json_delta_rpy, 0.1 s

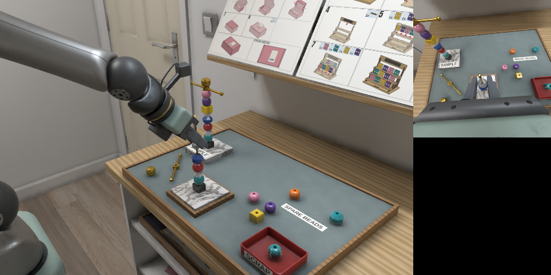R 441 -205 170, 64 -1 -77, -1 -100 0, 22. Camera 30 -779 525, 54 71 -44, 78 -62 -4

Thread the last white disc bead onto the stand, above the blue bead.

{"arm": {"position": {"x": 0.0, "y": -0.1, "z": -4.9}, "grip": 0.00}}
